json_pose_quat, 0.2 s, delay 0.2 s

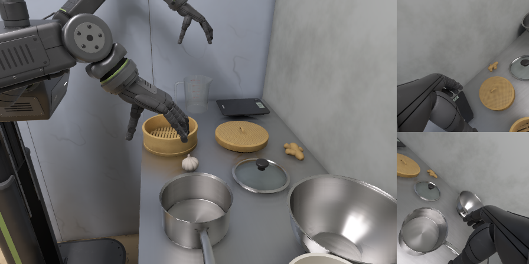R 403 -402 296, 0 0 -100, 100 0 0, 81, tips 13 -10 103, 18 89 104, 3 90 105, -11 90 102, -24 88 86. L 544 90 361, 0 0 -100, -100 0 0, 81, tips 13 10 103, 18 -89 104, 3 -89 105, -11 -90 102, -24 -88 86. Camera 405 -885 570, 14 86 -49, 99 -15 2
{"right": {"position": [0.403, -0.402, 0.296], "rotation": [0.001, -0.707, -0.707, 0.000], "gripper": 0.081, "thumb": [0.013, -0.010, 0.103], "index": [0.018, 0.089, 0.104], "middle": [0.003, 0.090, 0.105], "ring": [-0.011, 0.090, 0.102], "little": [-0.024, 0.088, 0.086]}, "left": {"position": [0.544, 0.090, 0.361], "rotation": [0.000, -0.707, 0.707, 0.001], "gripper": 0.081, "thumb": [0.013, 0.010, 0.103], "index": [0.018, -0.089, 0.104], "middle": [0.003, -0.089, 0.105], "ring": [-0.011, -0.090, 0.102], "little": [-0.024, -0.088, 0.086]}}

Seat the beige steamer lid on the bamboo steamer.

{"right": {"position": [0.403, -0.401, 0.296]}, "left": {"position": [0.554, 0.086, 0.345], "gripper": 0.069, "thumb": [0.013, -0.001, 0.104], "index": [0.018, -0.078, 0.105], "middle": [0.003, -0.077, 0.105], "ring": [-0.011, -0.078, 0.102], "little": [-0.024, -0.079, 0.090]}}
